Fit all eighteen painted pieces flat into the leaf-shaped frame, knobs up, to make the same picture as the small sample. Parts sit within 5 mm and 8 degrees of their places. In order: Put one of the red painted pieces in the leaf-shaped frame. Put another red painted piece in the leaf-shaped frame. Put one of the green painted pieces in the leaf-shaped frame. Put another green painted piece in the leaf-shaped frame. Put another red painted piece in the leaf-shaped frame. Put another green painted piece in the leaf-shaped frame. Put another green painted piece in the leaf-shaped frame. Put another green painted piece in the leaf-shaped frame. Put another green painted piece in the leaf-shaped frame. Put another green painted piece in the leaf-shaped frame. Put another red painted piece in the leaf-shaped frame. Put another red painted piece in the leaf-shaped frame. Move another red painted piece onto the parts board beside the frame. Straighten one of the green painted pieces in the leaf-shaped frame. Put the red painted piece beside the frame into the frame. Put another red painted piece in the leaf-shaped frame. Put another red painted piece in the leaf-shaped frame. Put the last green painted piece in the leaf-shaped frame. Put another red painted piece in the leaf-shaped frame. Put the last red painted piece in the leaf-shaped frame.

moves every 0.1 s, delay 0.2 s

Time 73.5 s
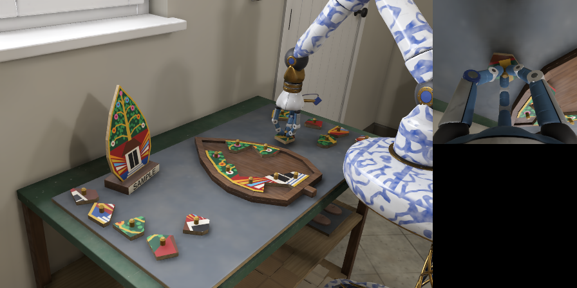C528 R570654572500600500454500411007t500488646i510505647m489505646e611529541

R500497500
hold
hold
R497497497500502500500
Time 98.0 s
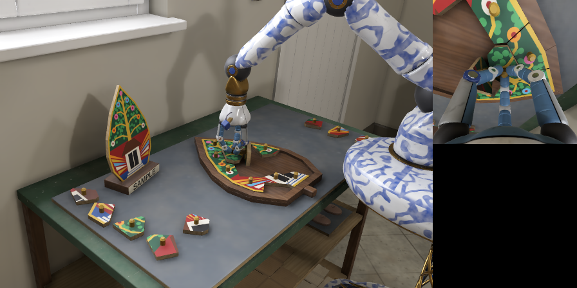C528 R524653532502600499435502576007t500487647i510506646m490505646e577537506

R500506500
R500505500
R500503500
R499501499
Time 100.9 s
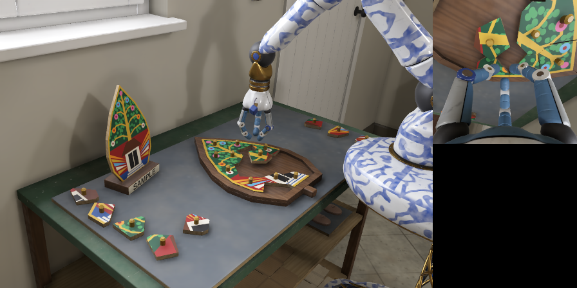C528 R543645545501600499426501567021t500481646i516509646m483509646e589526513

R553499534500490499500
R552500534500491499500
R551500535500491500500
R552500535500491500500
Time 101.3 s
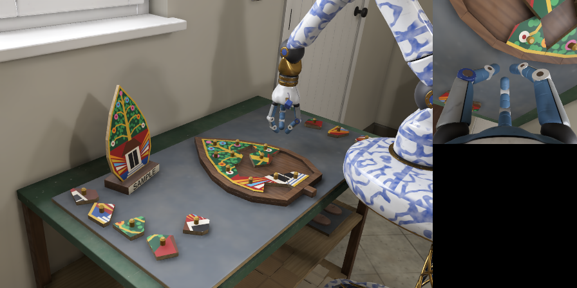C528 R566645560501600499417501556022t500481647i516509646m484509647e601522521

R552500535500491500500
R552500535500491500500
R552500535500490500500
R551500534500490500500
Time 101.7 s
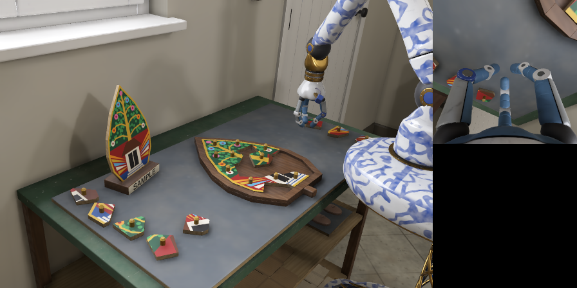C528 R589646575500600499410500544022t500481647i517510646m484509647e613520530

R550500533501491500500
R546502530501492500500
R533509522501494500500
R521515514500497500500
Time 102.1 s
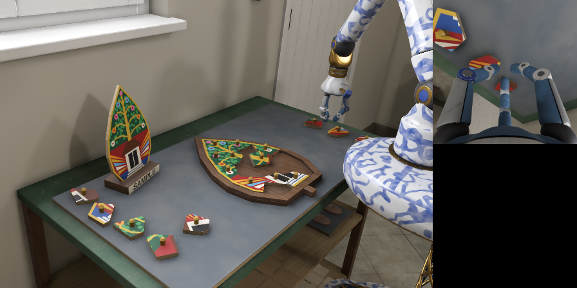C528 R612646589500600500405500531023t500481647i517510646m484509647e625522539

R510514507
R503510502
R499505499501499499500
hold
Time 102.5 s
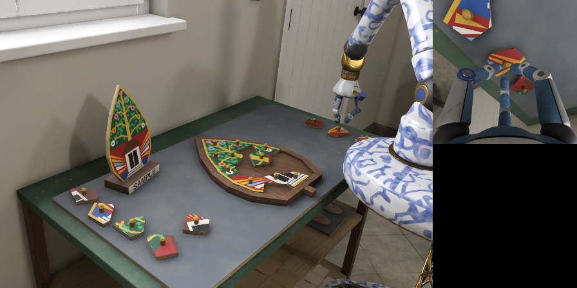C528 R622651596499600499403500525023t500481647i517510646m484509647e631526545

hold
hold
R500502501
R501506501
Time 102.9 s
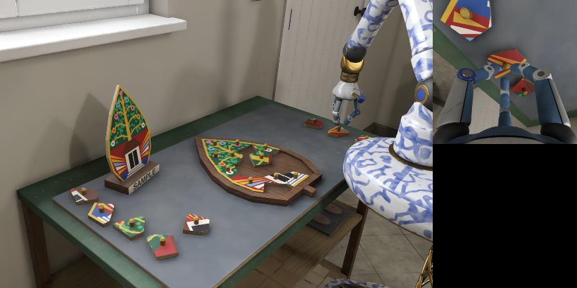C528 R622652596500600500403500524023t500481647i517510646m484509647e630527546

R501512500
R500516499t500503500i498499500m503499500
R500513500t500505500i496498500m505497500
R500508500t500505500
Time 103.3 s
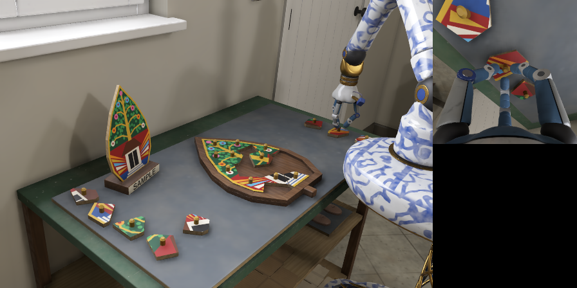C528 R623656596500600500403500524022t500481647i517510646m484509647e630528548

R500504500t500505500i496498500m505497500
Rt500505500i496498500m505497500
Rt500505500i496497500m505497500
Rt500501500i496497500m501500500
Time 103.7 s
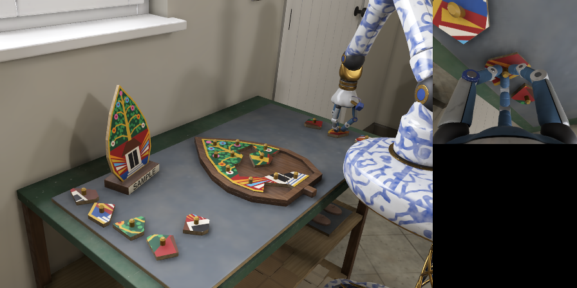C528 R622659596500600500403500524011t500487647i513508646m489506647e630531550

Rt500503498i496498498m504497497
R500500499t500507496i492496495m509495494
R500497499t500510495i489494493m513493492
R500492500m512494493
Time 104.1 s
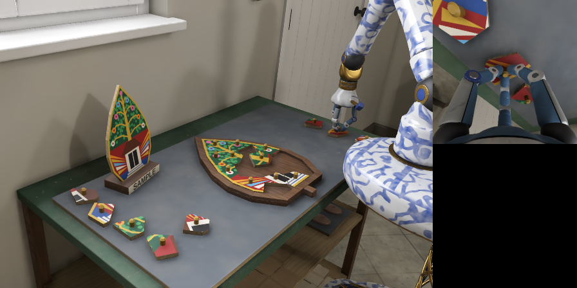C528 R622659596500600500403500524008t500488647i511507647m490505647e630531550

R500483500i490494494
R500478500t500508496m511494494
R500481500
R500488501
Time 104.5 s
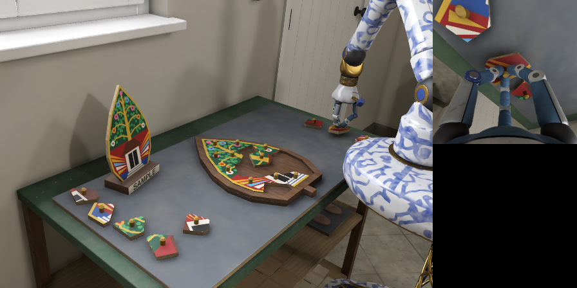C528 R622654596500600500403500524007t500489646i511507646m491505646e630528548

hold
R500498500
hold
hold
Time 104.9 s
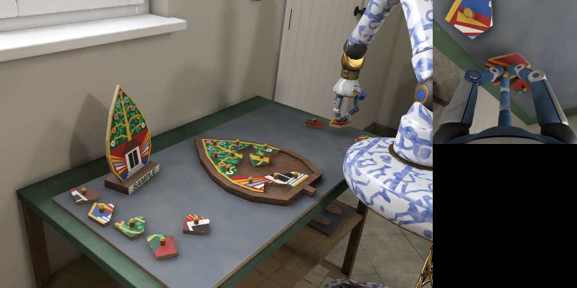C528 R622649596500600500403500524007t500489646i511507646m491505646e631525545

R497498497500503500500
R493495491500507500500
R483490480500515500500
R472488469500524500500
R464491460500531500500
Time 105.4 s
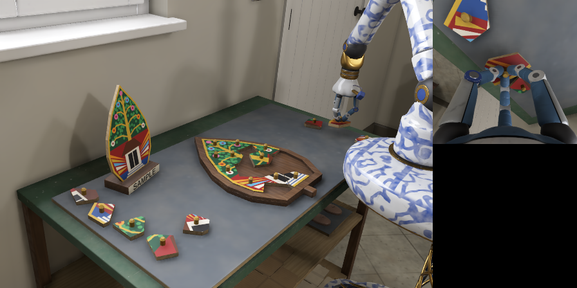C528 R621648594500600500404500529007t500489646i511507646m491505646e630524543

R460495456500535500500
R459498454500536499500
R459499454500536499500
R459500454500536500500
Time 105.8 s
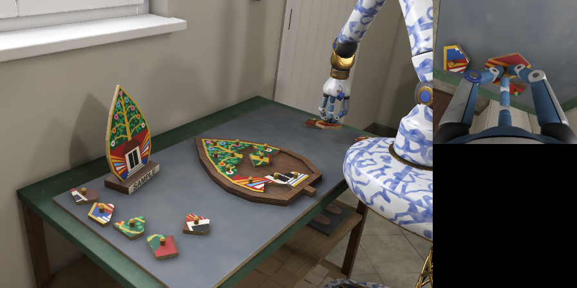C528 R606645579500600501425499567007t500489646i511507646m491505646e620518531

R459500454500536501500
R460500454500536500500
R460499455500536500500
R461500457500534501500
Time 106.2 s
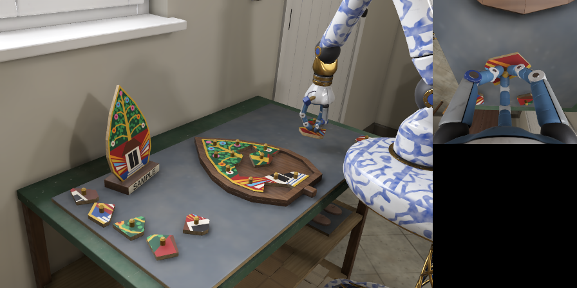C528 R588645559500600501470499595007t500489646i511507646m491505646e608516518

R464503460500531501500
R474510470500524500500
R484515482500515500500
R493515492499507501500
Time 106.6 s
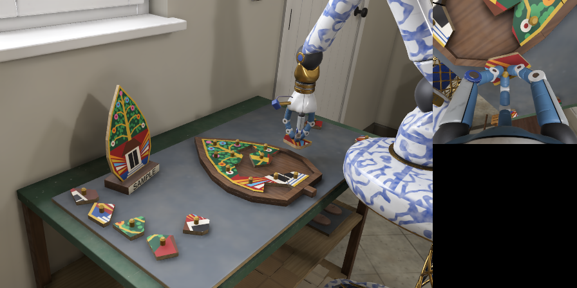C528 R571645540500600501520499598007t500489646i511507646m491505646e599516504

R498510498
R500505500
R500501500
hold
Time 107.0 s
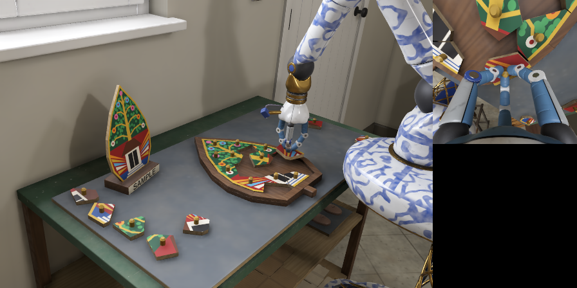C528 R566651536500600500534500594007t500489646i511507646m491505646e593520503

hold
R500501500
R499502499
R499504499
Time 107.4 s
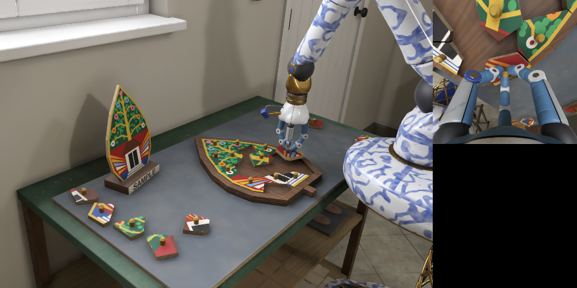C528 R566651535500600500534500594007t500489646i511507646m491505646e593520503

R500507500
R500508500
R500508500
R500506501500499500500
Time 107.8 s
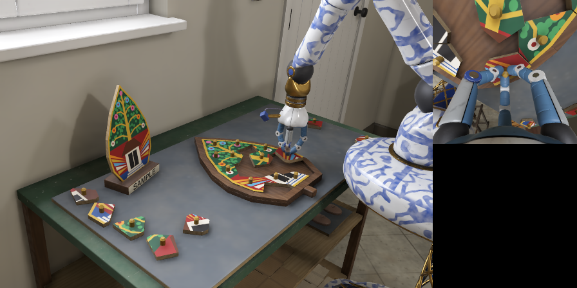C528 R566654535500600500533500594007t500489646i511507646m491505646e592521504

R500503502
hold
hold
hold
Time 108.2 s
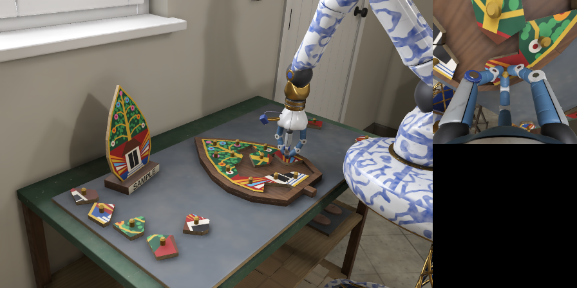C528 R566656536500600500533500595007t500489646i511507646m491505646e590523505

Rt500504498i495497497m505497497
Rt500501500i499500500m501500500
Rt500499500i501500500m499500500
Rt500498500i501501500m499501500
Rt500498500i502501500m498501500
Rt500497500i502501500m498501500
Rt500497500i503502500m497502500
Rt500497500i502501500
Rm499501500
hold
